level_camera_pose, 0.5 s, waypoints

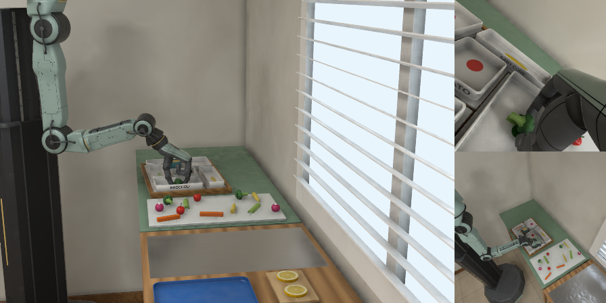R -184 695 2250, 0 100 0, 98 0 22, 20, tips 20 27 149, 20 80 150, 8 53 80, -14 50 71. Base. Camera 743, 0 25 97, 100 0 0
R454674813500600500598500522020t500500500i500500500m500500500r500500500 B500500500

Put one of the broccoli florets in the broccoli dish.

R454674813500600500597500523023t500499500i500501500
